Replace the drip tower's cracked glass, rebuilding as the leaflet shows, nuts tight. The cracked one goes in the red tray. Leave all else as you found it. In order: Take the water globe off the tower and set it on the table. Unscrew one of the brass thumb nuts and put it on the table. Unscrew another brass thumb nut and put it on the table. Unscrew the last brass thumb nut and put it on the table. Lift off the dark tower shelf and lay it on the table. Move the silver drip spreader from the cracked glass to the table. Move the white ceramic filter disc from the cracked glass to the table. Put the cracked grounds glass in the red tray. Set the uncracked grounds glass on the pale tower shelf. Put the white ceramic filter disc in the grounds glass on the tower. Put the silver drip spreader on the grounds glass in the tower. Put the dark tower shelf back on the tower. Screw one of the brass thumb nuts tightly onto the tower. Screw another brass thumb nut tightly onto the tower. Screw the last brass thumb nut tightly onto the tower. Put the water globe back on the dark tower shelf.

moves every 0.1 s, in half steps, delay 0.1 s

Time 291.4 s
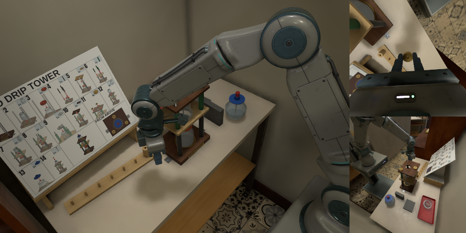C545 R474679379500600500522500403027e550573367

R519418528500398498500e548490519
R519418528500398500500
R519418530498398500500
R519418530498398500500
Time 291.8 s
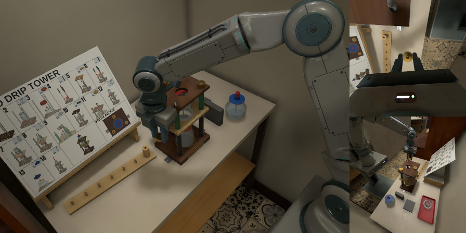C545 R478661386500600501586500449027e560570371

R519422532500398500500
R520424534500398500500
R522430537500398498500
R524440539500398498500
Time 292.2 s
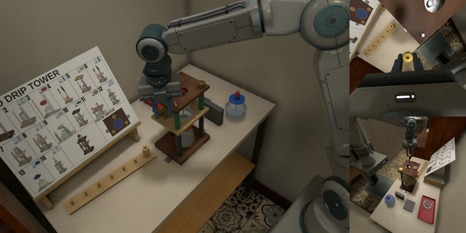C545 R482644393499600500598500518027e568570374

R529458548500402500500
R532476552498412500500e532520542
R527490545498434500500e526520537
R519498532500456500500e517516524
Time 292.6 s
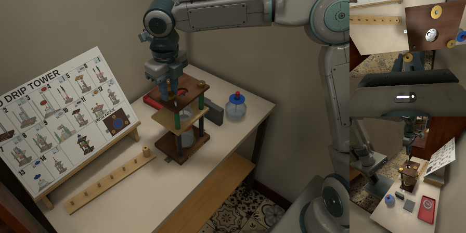C545 R488635402500600500565500576027e573572380

R509500513502478500500
hold
R500500500
hold
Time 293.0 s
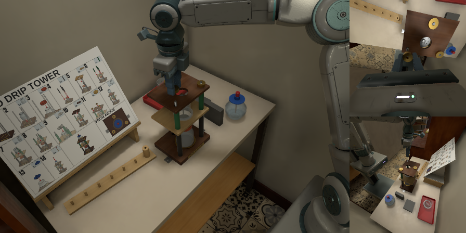C545 R490634406500600500549500587027e576574383

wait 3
R500506500
R500516500
R500528500
R500534500498498500500
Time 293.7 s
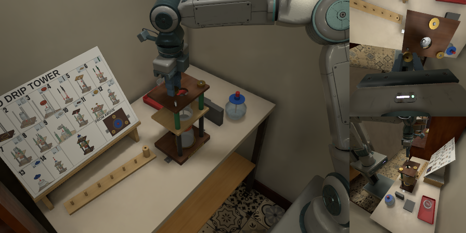C545 R490636406500600500549500587027e576574383

R500530500
R500522500
hold
hold
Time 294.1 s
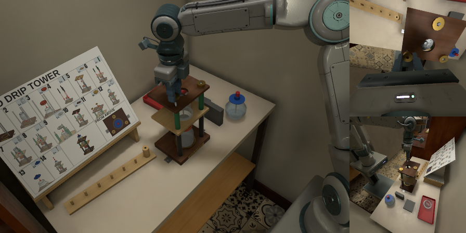C545 R490642406500600499548501588027e576576385

R502500500
hold
hold
R500502498
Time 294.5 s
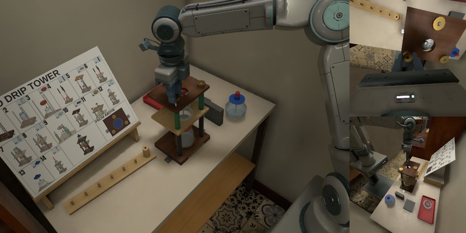C545 R490642406500600499548501588027e576576385

R500508498
R500512500
R500516500
R498516500
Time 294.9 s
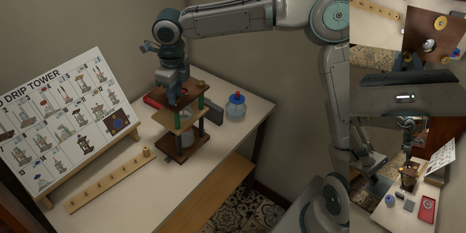C545 R490644406500600499548501588027e576576385

R500516500
hold
hold
hold
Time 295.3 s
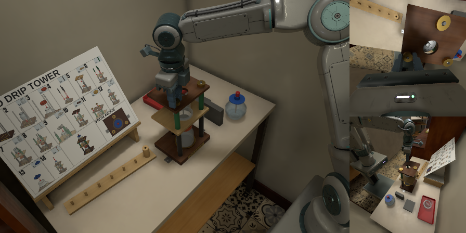C545 R490647406500600499548501588027e576577386

R500500500500546500500
R500500500500592500500
R500500500500618500500
R500500500500618500500
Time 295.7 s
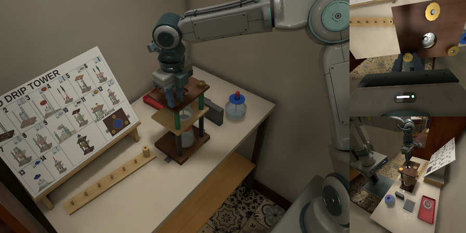C545 R490647406500600499572501569027e575574383

R500500500500618500500
R500500498500616500500
R500500498500616500500e485486472
R500500498500618498500
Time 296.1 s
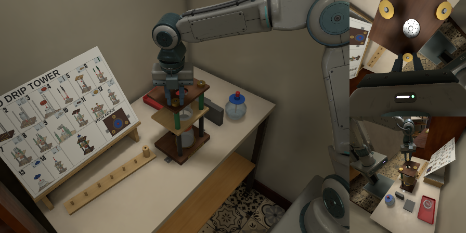C545 R490647406499600500599501484027e572570375

R500500498500618500500
R500500498500618500500
R500500498500618498500
R500500498500618500500
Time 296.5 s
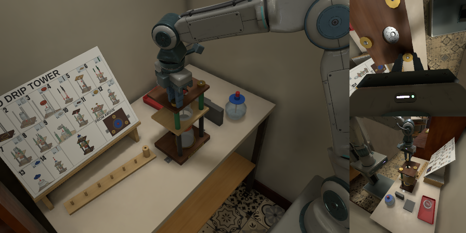C545 R490647406499600500554500416027e569567369

R500500498500618500500
R500500498500616500500
R500500498500616500500
R500500498500618500500
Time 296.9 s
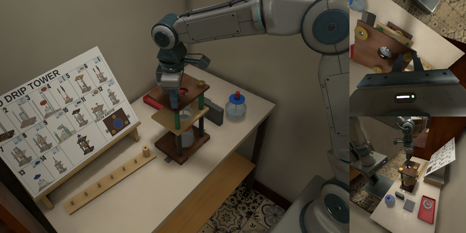C545 R490647406499600500475500403027e566565364

R500500498500618500500e491496489
R500500498500618500500
R500500498500618500500
R500500498498618500500
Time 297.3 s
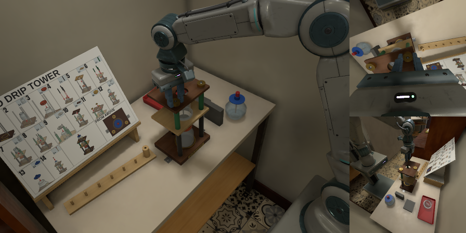C545 R490647406500600501412500453027e564565361

R500500498498618500500
R500500496500618500500
R500500496500616500500
R500500496498616500500
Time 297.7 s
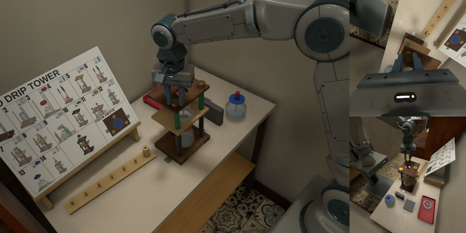C545 R490647406500600501403500524027e561564358

R500500496498618500500
R500498496498618500500
R500498496498618500500
R500498496498618500500
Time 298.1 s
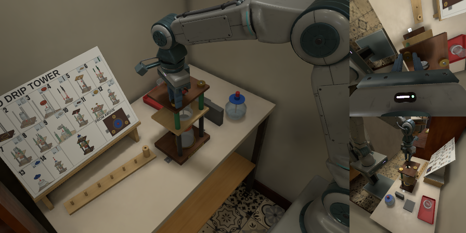C545 R490647406500600500461500592027e559564355

R500498496498618500500
R500498496498612498500
R500498496498584500500
R500498496498554500500
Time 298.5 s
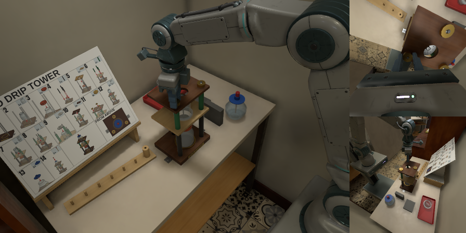C545 R490647406500600500539500592027e557564352

R500500496498536500500e482502482
R500502496498532500500e462506462
R500502496496530500500e445512448
R500504496496530500500e440516443
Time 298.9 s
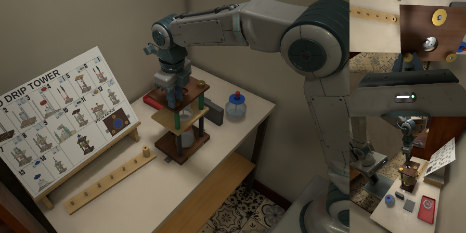C545 R490647406500600501562500578027e553564348

R500504496496530500500e438522445
R500502496498522500500e454518461
R500502496498510500500
hold
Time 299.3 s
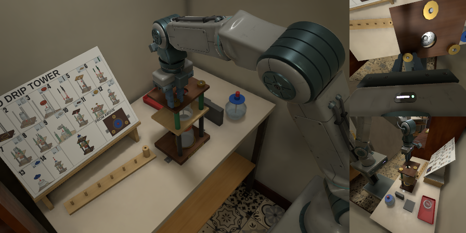C545 R490647406500600501575500566027e542567337

hold
R500502496498498500511
hold
hold
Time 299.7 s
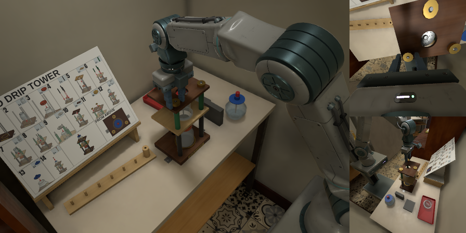C545 R490647406500600501576500565038e542568336

hold
R500500500500486500500
R500500500500446500500
R500500500500406500500
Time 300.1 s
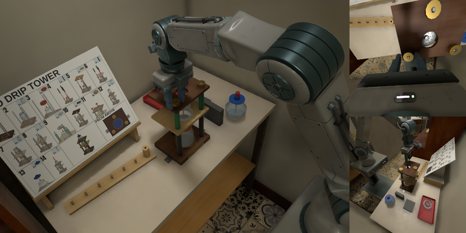C545 R490647405500600500570500571038e542567337

R502500502500386502500
R500500500500382502500
R500498500500382502500
R500498500500382502500
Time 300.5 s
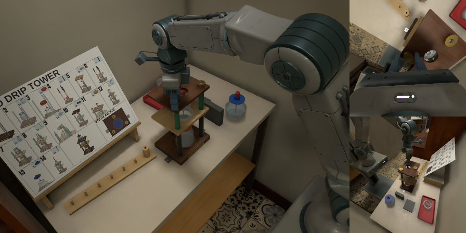C545 R490647406500600500499500600038e545566340

R502500500500382502500
R500500500500382502500
R500500500502382500500
R500500500502382500500
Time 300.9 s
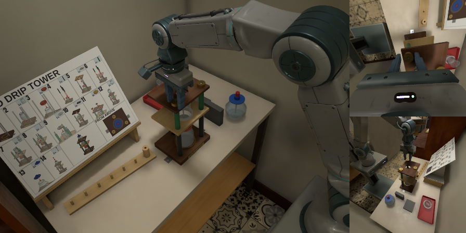C545 R490647406500600500426500567038e549565344

R500500500500382502500
R500500500500382502500
R500500502500382500500
R500500500500382500500
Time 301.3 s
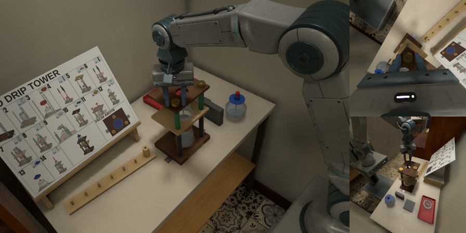C545 R490647406500600500400500490038e552564346

R500500500500382500500
R502498500500382502500
R502498500500384502500
R500500500500384500500
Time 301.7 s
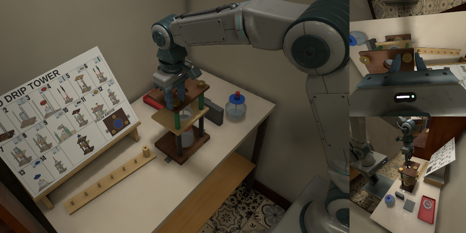C545 R490647406500600500440500420038e554564349

R500502500500382500500
R500500500500382500500
R500500500500382502500
R500500500500382502500
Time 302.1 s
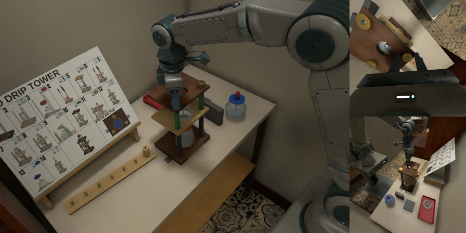C545 R490647406500600500518500402038e556564352

R500500500500382500500
R500500500500382500500
R500500500500382500500
R502500500500382502500
